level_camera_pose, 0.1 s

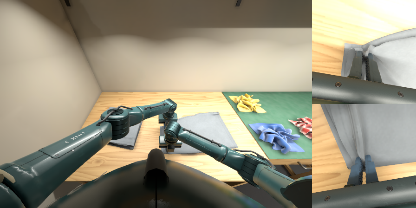R 72 612 246, 0 100 0, 100 0 1, 8. L 70 612 393, -1 100 1, 100 1 0, 10. Base. Head 0 45. Camera 1411, 0 71 71, 100 0 0
R518653311500600500600500501008 L517653348499600501600501500010 B500500500 E500500

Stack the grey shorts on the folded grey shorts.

R518654311500600500600500501005 L517654348499600500600501500025
